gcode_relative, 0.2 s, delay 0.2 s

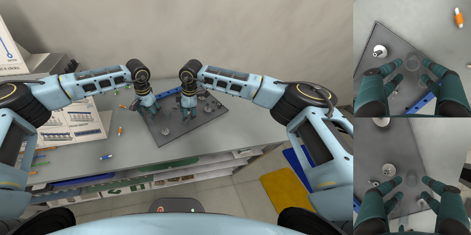R 506 -48 98, -1 0 -100, -99 -17 0, 38, tips 18 -27 131, 19 27 131, -19 27 131, -19 -27 131. L 510 134 98, 0 0 -100, 42 91 0, 38, tips 19 27 131, 19 -27 131, -19 -27 131, -19 27 131. Base. Head 0 52. Camera 130 0 552, 61 0 -79, 0 -100 0

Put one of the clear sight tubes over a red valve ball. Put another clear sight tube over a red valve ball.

T1 G91 G1 X-0.4 Y0.7 Z-6.8 A0.0 B0.0 C0.0 S38.3
T2 G91 G1 X0.1 Y0.2 Z-6.9
